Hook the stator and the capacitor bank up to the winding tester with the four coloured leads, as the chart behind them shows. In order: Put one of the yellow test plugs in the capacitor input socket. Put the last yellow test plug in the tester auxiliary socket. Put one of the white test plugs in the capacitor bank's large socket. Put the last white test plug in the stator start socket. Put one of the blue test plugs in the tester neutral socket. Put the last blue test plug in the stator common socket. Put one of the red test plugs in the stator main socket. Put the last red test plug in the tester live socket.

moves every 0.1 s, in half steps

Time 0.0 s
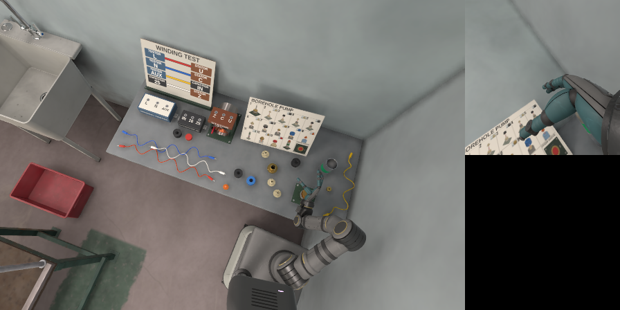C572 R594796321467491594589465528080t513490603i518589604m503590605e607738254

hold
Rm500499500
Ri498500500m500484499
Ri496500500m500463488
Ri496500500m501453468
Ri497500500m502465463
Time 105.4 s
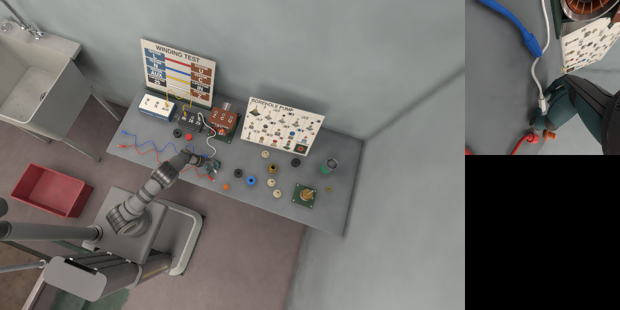C572 R483854342535577446585500553014t514521590i514558591m505537562e439750311

Rt500502500i500497500
Rt501504500i501495500
hold
Rt501503500i501495500
Rt501502500i501495500
Ri500495500
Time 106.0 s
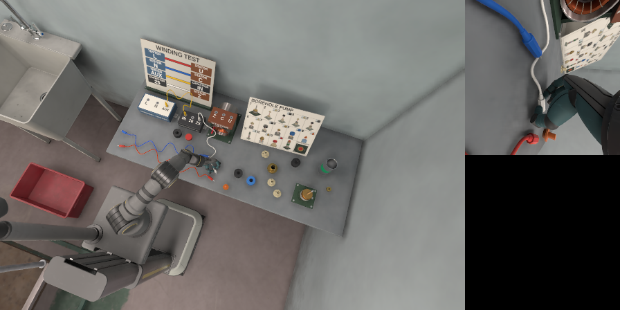C572 R483854342535577446584499554008t514525590i515553591m505537562e439750311

Rt500502500i500495500
Rt500503500i500495500
hold
Rt500499500i500499500
Rt501503498i501496498
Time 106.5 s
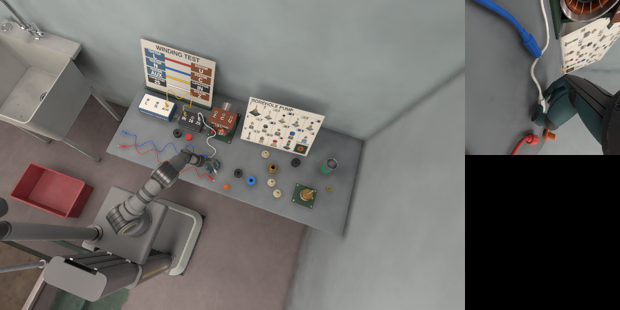C572 R483854342535577446584499554004t514526591i515550592m505537562e439750311

Rt502508496i502492496m500500497
Rt502511495i502489494
hold
Rt502511495i502489495m500500497
hold
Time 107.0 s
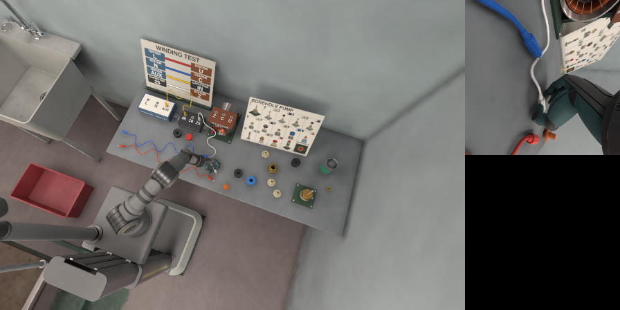C572 R483854342535577446584500554003t514527590i516549591m505537558e439750311

Rm500500497
hold
Rm500500498
R498494500
R498478500m500500498
R501452506506500501500
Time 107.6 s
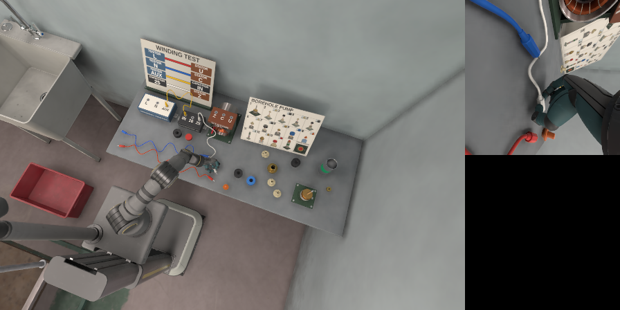C572 R483853342534577446584500554003t515527590i516548591m505537554e439749311

R507426518516502499500t501508496i501493496m500501498
R510410532529504499500t500505498i500496498e487438463
R512404543539506497500e485440460
R514404552545508497500
R514406554547508497500t501505498
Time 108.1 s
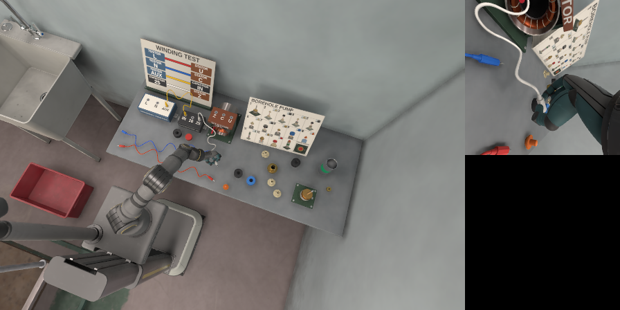C572 R485835350534587464586487549003t514527590i515548591m505538553e436737304

R516408556549508497500
R516408554549508497500
R514410554549508497500
R514412554549508497500
R513416558549506499500
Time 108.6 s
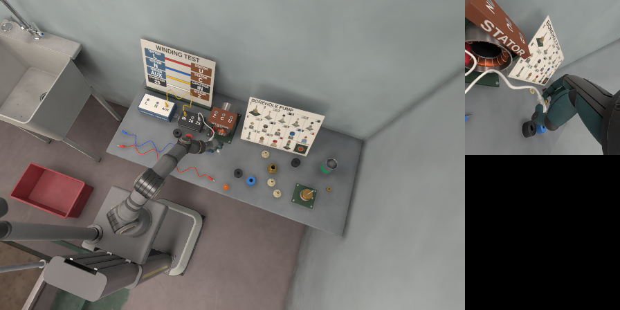C572 R488817362535594494588470536003t514527590i515548591m505538553e431729298

R511420561550506504500
R510428565549504507500e499490484
R505436570549504511500
R504446572548502513500t501506497i501494497
R502454576548500517500t501507496
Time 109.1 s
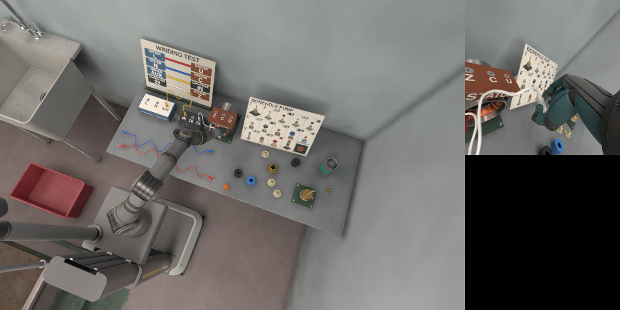C572 R489803377529592526591465521003t514527590i515548591m505538553e430726295

R499458577545498519500t501509496i501492496
R497462577545498521500t502510495i502491495
R497468577545498521500t502511494i502490494
R499474577544500523500
R502480576544500525500t501513494i502488494
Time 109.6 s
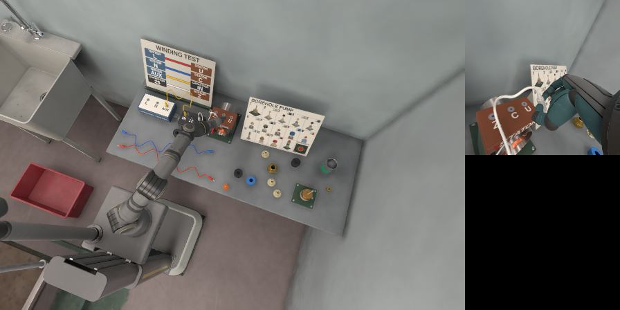C572 R489796394516583554596474512003t515528590i515548591m505538553e433730297

R504488576542500526500
R506498574541502528500e535550519
R508506575541502530500
R508512573539502532500
R510520567537502532500
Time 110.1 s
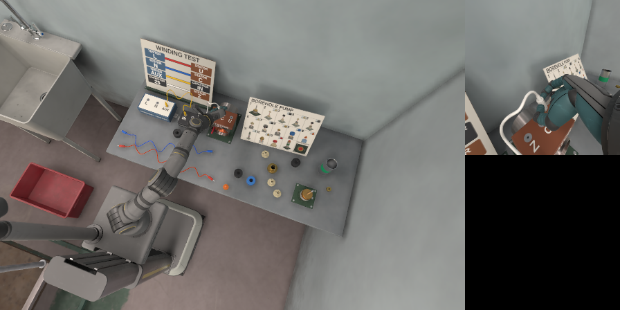C572 R490795410501566576600492506001t513529590i517548592m505538553e440740301

R506530554528502524500
R504542531518502514500t504511495
R504540513t504509496i500490494
Rt504506498i500493496
R500512500t504505498i500494496
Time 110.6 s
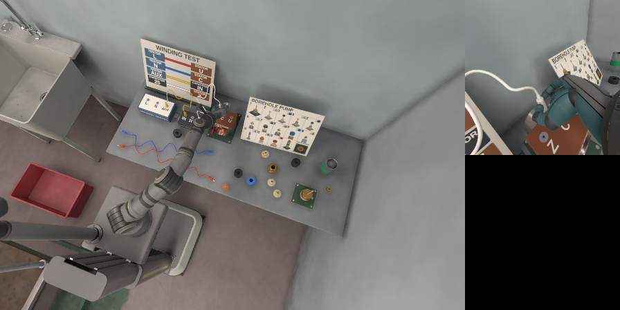C572 R490802416497557582600500504002t515528590i516548592m505538553e443749305

R500502500i500495497
Rt501506498
hold
hold
hold
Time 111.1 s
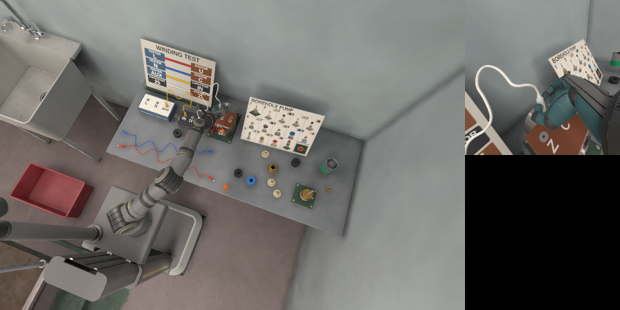C572 R490802416497557582600500504003t515527591i515548592m505538553e443749305

hold
R490512498
R480526496502500498500
R470540496503498496500
R468544496
R476540497501498496500
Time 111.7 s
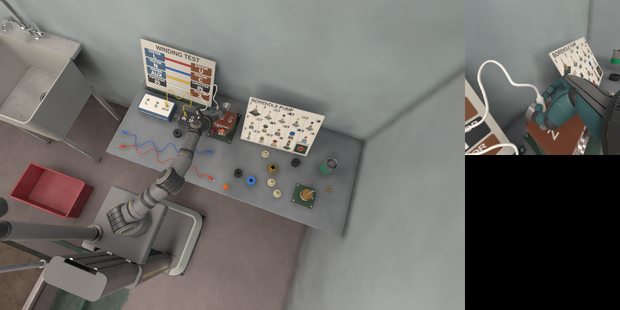C572 R486807416497556582600498505003t515527591i515548592m505538553e444751305

R486530499
R494522499
R498516500
R500512500
hold
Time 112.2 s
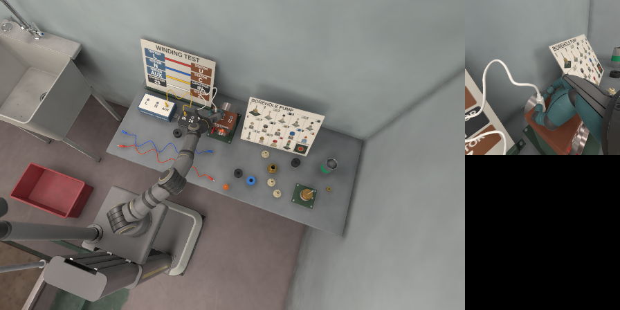C572 R485812415497556583600497505003t515527591i515548592m505538553e445754305

Rt500506497i501494497
R500502500t500508496i501493496
Rt500509495i502491495
Rt500510495i502490494
Rt500511495i502489494
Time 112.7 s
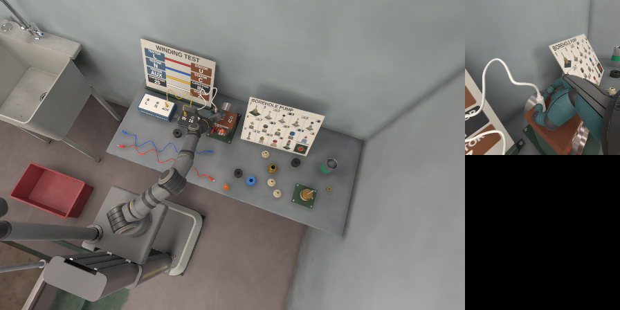C572 R485813415497556582600497505003t516527590i516548592m505538553e445754305

Rt500512494i502488493
hold
Rt501513494
hold
hold
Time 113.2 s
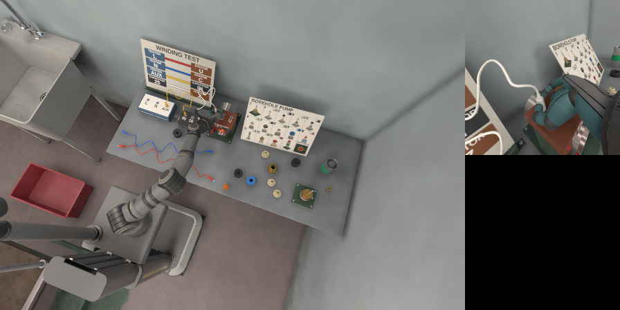C572 R484813415497557582600497505002t515528590i517548592m505538553e445754305

R502508500
R500514500t501515492i501486491
R500522500t501516491
R498524500i502486490
R496528499
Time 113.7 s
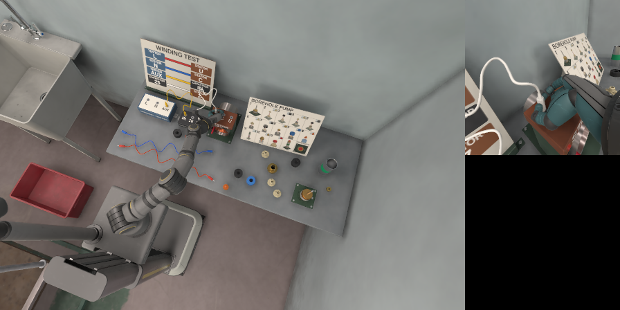C572 R485814415498556583600497505002t516528590i516548592m505538553e446755306

R496530501
R496524501
R496522499500500502500
hold
hold
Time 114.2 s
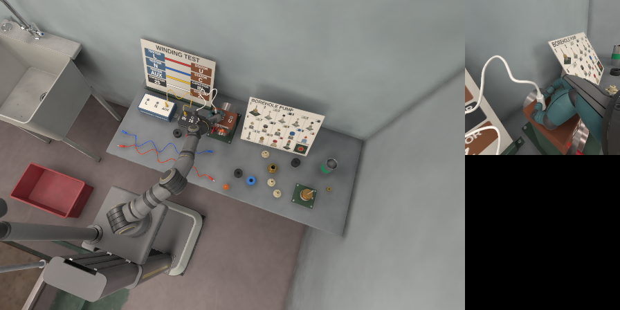C572 R484816415498556583600496505002t518529589i515548591m505538553e446757306

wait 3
R500506500e505506497
R502496500
R502494500
R502492500
hold
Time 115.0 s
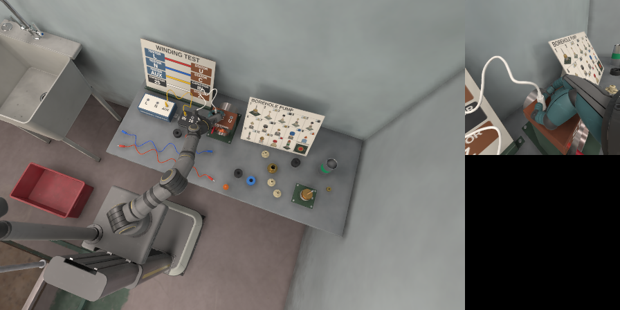C572 R484816415497556583600497505002t517529590i515548592m505538553e446757305

Rt500513493i503486491
Rt501515492i503485490
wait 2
R502498498t500508497i501492496
R502500498t499500500i499500500
Rt500499500i500501500
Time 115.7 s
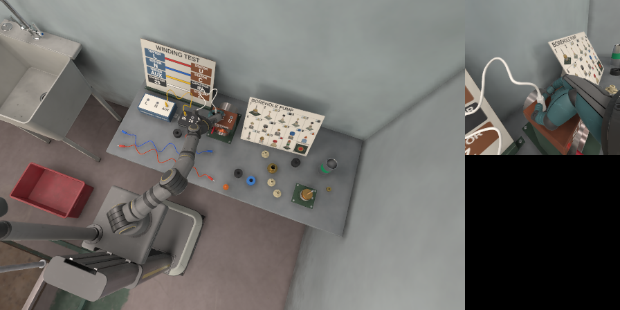C572 R484815415497556583600497505003t516527590i515549592m505538553e446757305

R502500498t500499500i500502500
R502498488t500498499i500502499
R501494476t500498500i500503499
R502490458t499493501i499508500m500499504
R502486447t498494501i499507500m500498506
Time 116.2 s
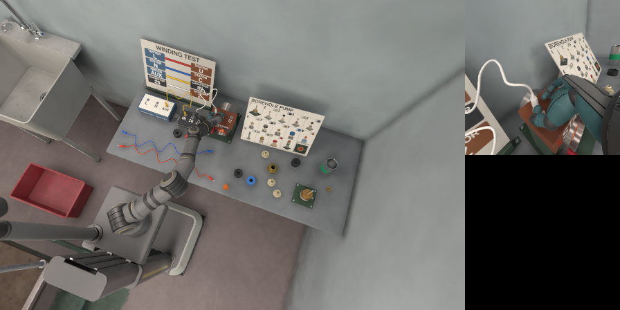C572 R485815411498556583600497505012t516522591i515555592m505537555e447755302

R502486447t498497500m500498506
R500488457m500500505
R499492473m500501504
hold
R501498496
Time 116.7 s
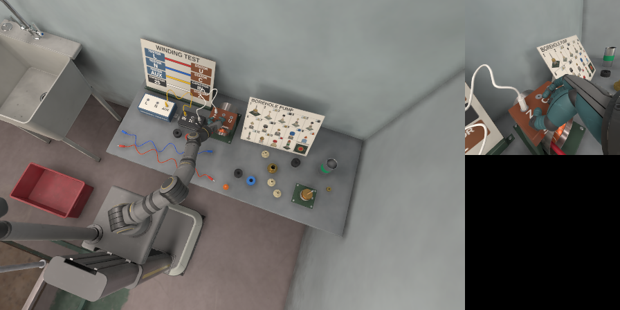C572 R485813404497556583600497505014t514520590i514558591m505537562e449750296

hold
hold
R488490500498498498500
R470478496498494498500
R438460494494488497500
R410452491493482497500e476442479
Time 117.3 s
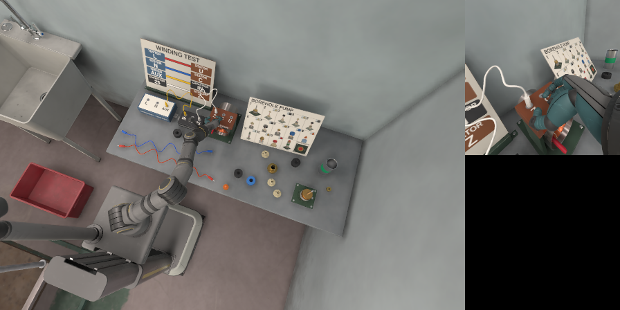C572 R479809404495557582600496509015t514520590i514558591m505537562e448747295

R383456492491476494500
R369470493489472494500
R358486495487470493500
R356496495487468493500
R354504494487468493500e470468508
